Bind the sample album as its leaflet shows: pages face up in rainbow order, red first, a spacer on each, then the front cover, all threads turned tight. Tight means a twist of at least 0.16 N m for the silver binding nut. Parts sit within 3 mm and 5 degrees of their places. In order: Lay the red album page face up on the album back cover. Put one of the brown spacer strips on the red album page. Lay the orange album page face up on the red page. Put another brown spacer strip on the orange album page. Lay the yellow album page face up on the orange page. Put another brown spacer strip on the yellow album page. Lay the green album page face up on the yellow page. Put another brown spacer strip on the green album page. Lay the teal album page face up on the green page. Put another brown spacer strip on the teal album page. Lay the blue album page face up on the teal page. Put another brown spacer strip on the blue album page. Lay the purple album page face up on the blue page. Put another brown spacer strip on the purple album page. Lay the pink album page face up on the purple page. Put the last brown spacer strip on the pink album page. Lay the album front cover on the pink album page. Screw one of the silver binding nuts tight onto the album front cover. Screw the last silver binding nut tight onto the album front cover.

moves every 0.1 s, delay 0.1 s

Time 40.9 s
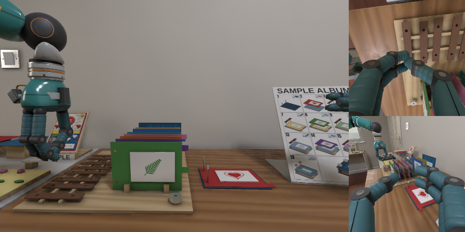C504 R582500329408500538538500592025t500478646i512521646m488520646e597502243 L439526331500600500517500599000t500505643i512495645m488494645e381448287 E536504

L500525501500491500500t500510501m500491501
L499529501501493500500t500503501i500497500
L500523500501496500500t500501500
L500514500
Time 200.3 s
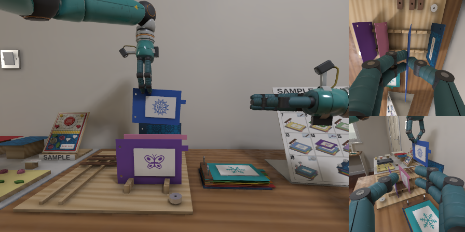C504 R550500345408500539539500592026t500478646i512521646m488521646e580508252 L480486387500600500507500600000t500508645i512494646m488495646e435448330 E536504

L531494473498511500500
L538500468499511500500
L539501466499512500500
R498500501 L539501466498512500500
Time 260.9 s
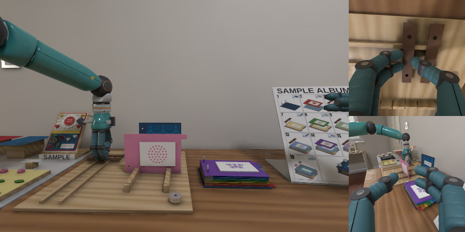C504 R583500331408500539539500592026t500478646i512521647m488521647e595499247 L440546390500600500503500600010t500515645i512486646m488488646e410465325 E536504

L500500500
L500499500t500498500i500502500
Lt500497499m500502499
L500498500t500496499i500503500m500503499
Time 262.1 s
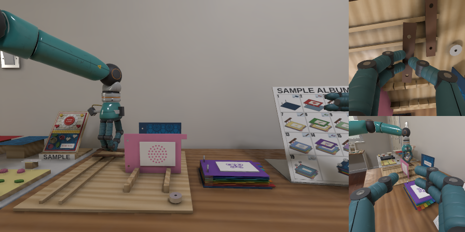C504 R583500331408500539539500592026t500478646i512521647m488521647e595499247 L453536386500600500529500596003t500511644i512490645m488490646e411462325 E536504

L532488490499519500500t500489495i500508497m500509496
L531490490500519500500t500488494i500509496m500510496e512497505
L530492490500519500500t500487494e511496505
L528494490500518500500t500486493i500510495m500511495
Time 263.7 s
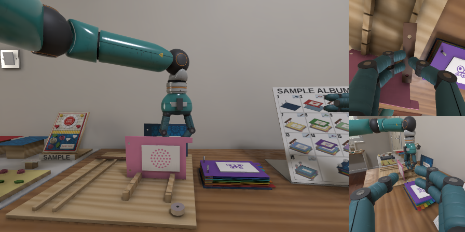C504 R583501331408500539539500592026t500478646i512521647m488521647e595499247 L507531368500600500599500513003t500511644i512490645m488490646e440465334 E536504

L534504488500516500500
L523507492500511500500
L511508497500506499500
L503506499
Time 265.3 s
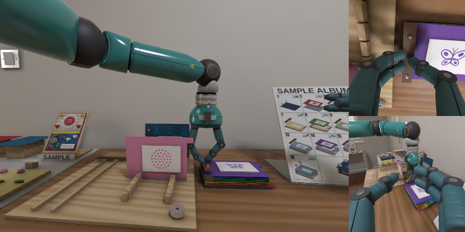C504 R583500331408500539539500592026t500478646i512521647m488521647e595499247 L522540364499600502600501496003t500511644i512490646m488490646e454470336 E536504

hold
hold
hold
L500502500
L500504500
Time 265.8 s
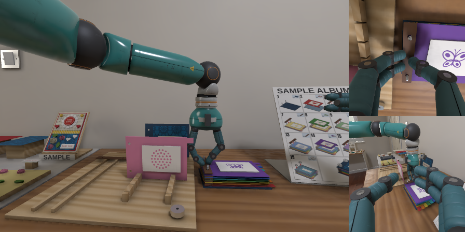C504 R583500331408500539539500592026t500478646i512521647m488521647e595499247 L522541364499600502600501496003t500511644i512490646m488490646e454471336 E536504

L500504500
hold
L500500500
hold
hold
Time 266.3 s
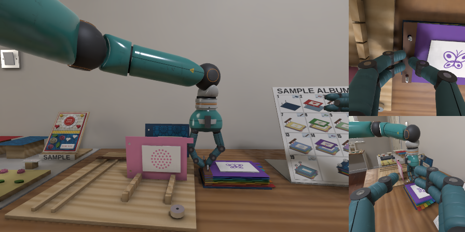C504 R583500331408500539539500592026t500478646i512521647m488521647e595499247 L522542364499600502600501496003t500511644i512490646m488490646e454472336 E536504

Lt500488494i500508496m500509496
L500499500t500497499i500501499m500501499
L500493500t500504501i500496501m500496501
L500486500500499500500t500505501i500495501m500495501
L500477500500496500500
L500472500500491500500t500502501
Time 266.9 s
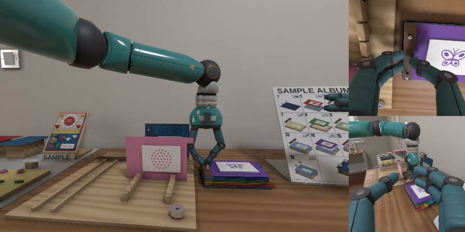C504 R583500331408500539539500592026t500478646i512521647m488521647e595499247 L522539364499600502600501496008t500513645i512488646m488488646e454470335 E536504

L499471500500487500500
L498475500500484500500
L496478500500482500500
L494480500499482500500
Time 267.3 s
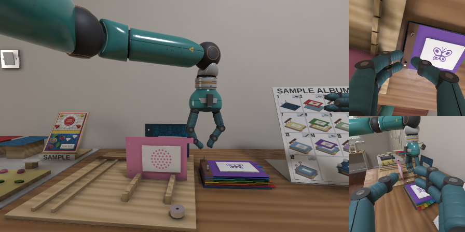C504 R583500331408500539539500592026t500478646i512521647m488521647e595499247 L522526364498600502598501518013t500515646i512486646m488486646e452464335 E536504

L491482500499482500500
L489484500500482500500
L487485500500482500500
L486487500500482500500e487490498
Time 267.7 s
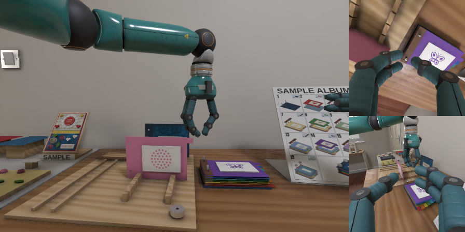C504 R583500331408500539539500592026t500478646i512521647m488521647e595499247 L518519364498600501591501541013t500515646i512485646m488486646e449461335 E536504

L484489500500482500500e486491498
L481491500500482500500e481493497
L478493500499482500500
L476495501499483500500
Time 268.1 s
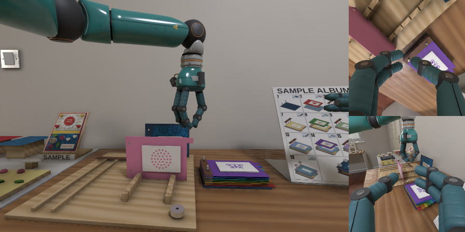C504 R583500331408500539539500592026t500478646i512521647m488521647e595499247 L511514364498600501576500565013t500515646i512485646m488486646e443457334 E536504

L475497501500483500500
R499500501 L473498500500482500500
R493500503 L472499500500482499500
R485500506 L472500500500482499500
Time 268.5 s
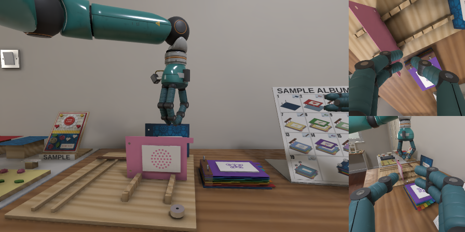C504 R583500331408500539539500592026t500478646i512521647m488521647e595499247 L500512364499600500556500583013t500515646i512485646m488486646e433456332 E536504

R474500510 L472500501500482500500
R465499514 L473500501499482500500
R460500516e485512504 L473500500499482500500
R460500517e484508506 L473500500500483500500
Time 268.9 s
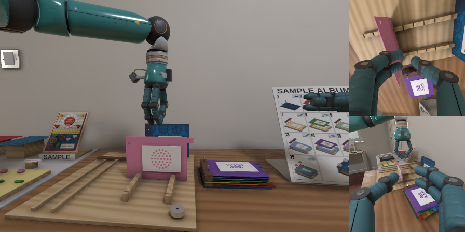C504 R570500337408500538538500592026t500478646i512521647m488521647e588505248 L486512365500600500528500596013t500515646i512485646m488486647e420455327 E536504

R461500517e482507508 L476503500500483500500
R462501516e482507508 L482507500500485500500
R471500512e486503506 L491510501500490500500
R481499508 L497511501500495500500
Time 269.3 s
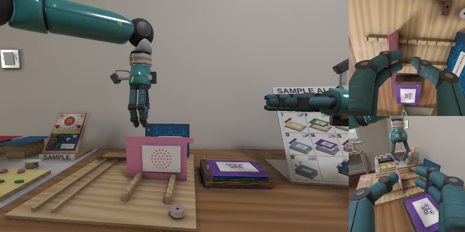C504 R555501343408500538538500592026t500478646i512521647m488521647e583508251 L478514365500600500507500600013t500515646i512485646m488486647e414454324 E536504

R492500504 L500507500
hold
R500500500
hold
L501500499
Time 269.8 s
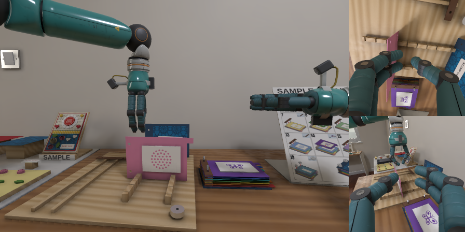C504 R549501345408500539539500592026t500478646i512521647m488521647e580508252 L477517365500600500502500600013t500515646i512485646m488486646e413455324 E536504

L502500495500501500500
L504500490500503500500
L505500486500504500500
L506500484500504500500
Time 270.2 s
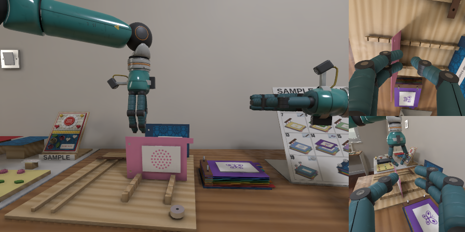C504 R549501345408500539539500592026t500478646i512521647m488521647e580508252 L478517361500600500505500600013t500515646i512485646m488486646e413455324 E536504

L506500485500504500500
L504500488500503500500
L502500493
hold
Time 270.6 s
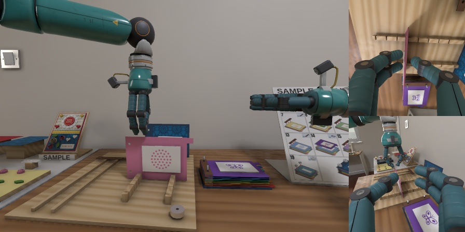C504 R549501345408500539539500592026t500478646i512521647m488521647e580508252 L480517356500600500510500600013t500515646i512485646m488486647e412454323 E536504

hold
L500500500
L500501500
L500505499499501500500
L499510499
L500513500
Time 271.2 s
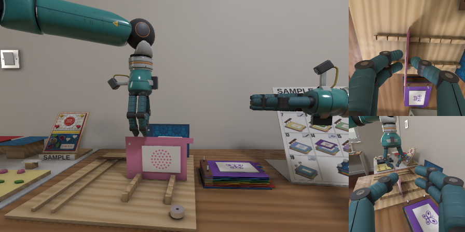C504 R550501345408500539539500592026t500478646i512521647m488521647e580508252 L480519355500600499511501599013t500515646i512485646m488486647e412455323 E536504

L500512500
L500507500
L500502500
hold
